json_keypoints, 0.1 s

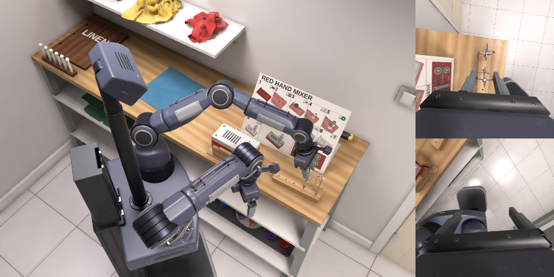R 296 -242 346, 0 0 -100, -1 -100 0, 110. L 627 -109 150, 19 -23 -96, -78 -63 0, 38. Base. Camera 17 -838 1484, 17 60 -79, 95 -30 -2
{"right": {"points": [296.4, -243.0, 466.1, 296.9, -177.4, 346.4, 295.8, -307.4, 345.7]}, "left": {"points": [604.4, -81.4, 264.4, 604.1, -127.4, 149.8, 649.4, -90.6, 149.7]}, "base": [0.0, 0.0, 0.000]}

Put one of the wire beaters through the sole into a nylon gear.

{"right": {"points": [296.3, -243.0, 466.0, 296.8, -177.6, 346.3, 295.7, -307.5, 345.8]}, "left": {"points": [603.9, -81.1, 295.5, 605.7, -125.3, 180.9, 646.3, -92.3, 180.8]}}
